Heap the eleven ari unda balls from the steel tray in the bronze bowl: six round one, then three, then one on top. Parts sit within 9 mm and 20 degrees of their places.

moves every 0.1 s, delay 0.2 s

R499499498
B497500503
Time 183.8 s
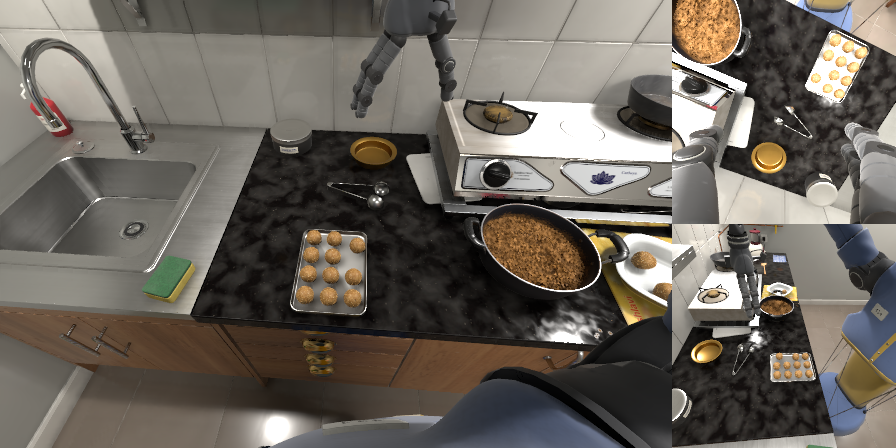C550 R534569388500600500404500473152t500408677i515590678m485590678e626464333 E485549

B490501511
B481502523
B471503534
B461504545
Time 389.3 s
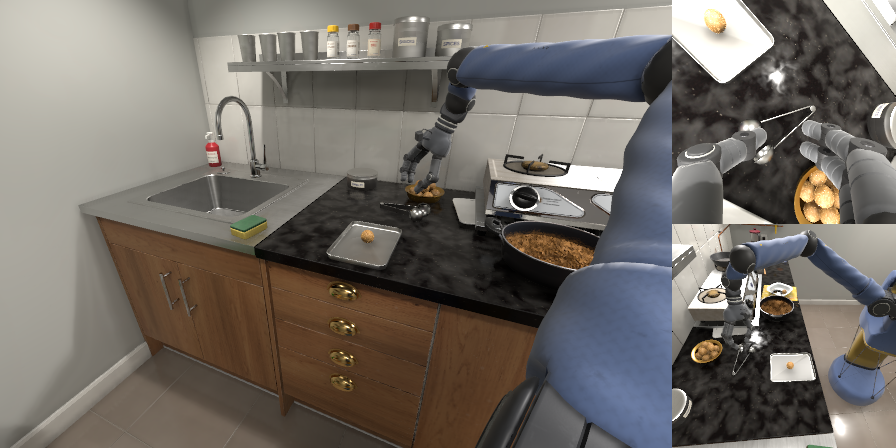C526 R560576479466593511466476591045t500466677i515533678m485533678e624496361 E457526

R465497457505486489500e491477490
R465498457505486489500e491479491
R465498457506487490500e491482492
R465499457506487490500
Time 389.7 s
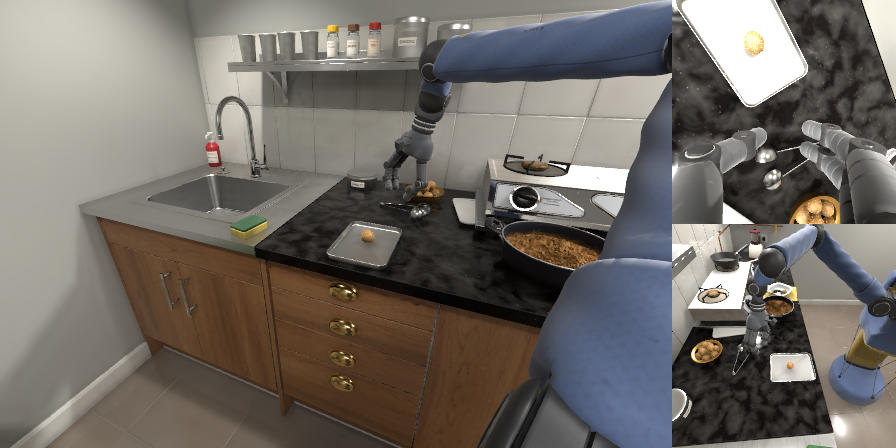C526 R546576462480597512445478581045t500466677i515533678m485533678e621486356 E457526

R465501457507486491500
R466505458507486491500
R472514465508486492500
R479521474508487492500
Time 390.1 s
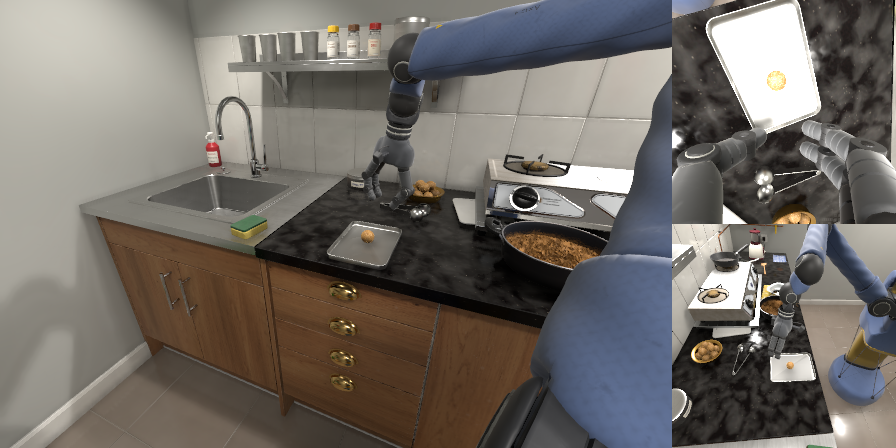C526 R532577444492598520427481566045t500466677i515533678m485533678e618477352 E457526

R488523484507488494500
R495518492506491496500
R499509496504495498500
hold
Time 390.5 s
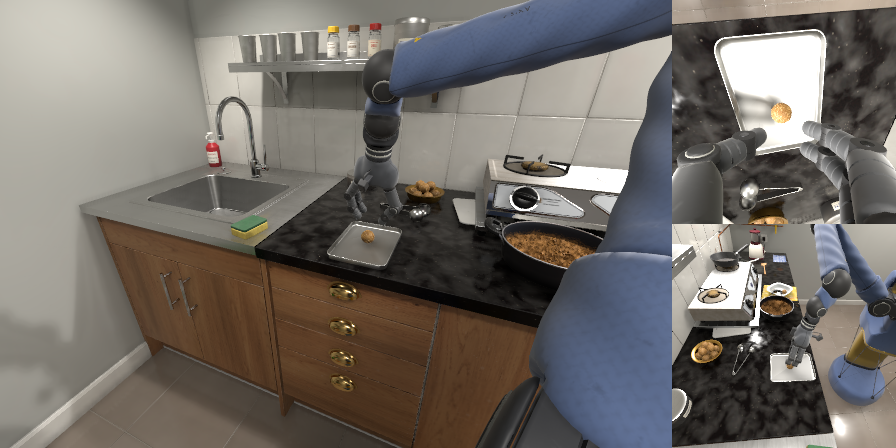C526 R523585434499595530414483549045t500466677i515533678m485533678e614474352 E457526

hold
hold
R500499499
hold
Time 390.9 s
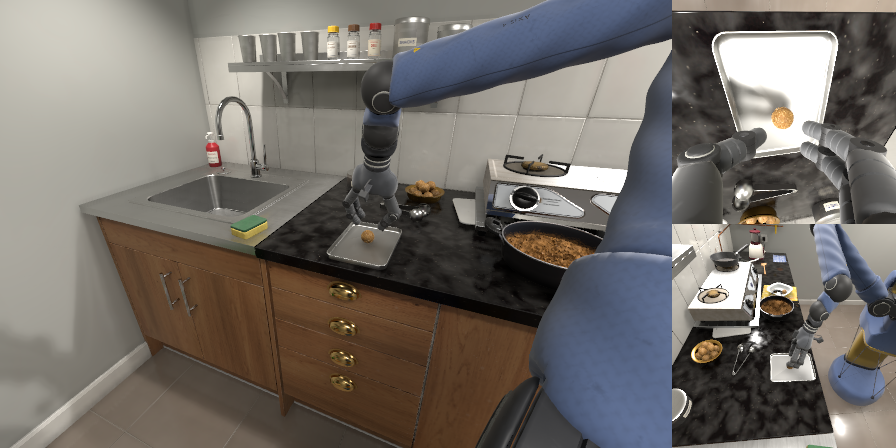C526 R523587433499594534412483545045t500466677i515533678m485533678e614474352 E457526

R500499499
R501499500
hold
R500499499
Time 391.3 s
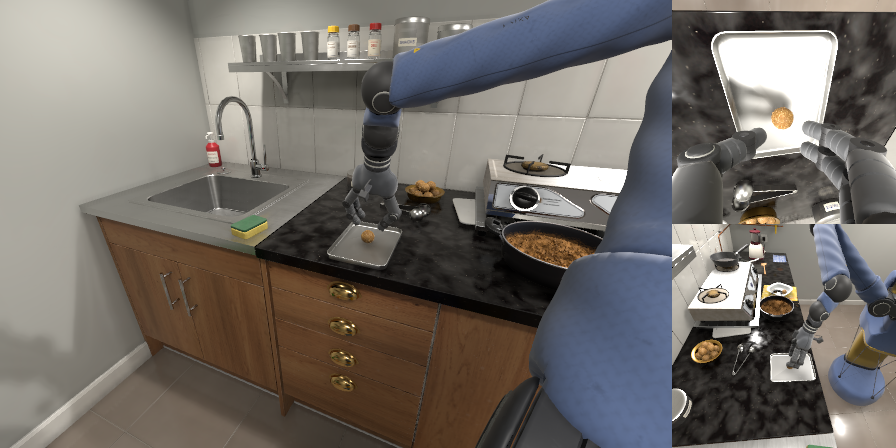C526 R523587433499594533412483545045t500466677i515533678m485533678e614475352 E457526

hold
hold
R499514498t500505500i500495500m500494500
R498528498e499513514
R498528499t500505500m500494500
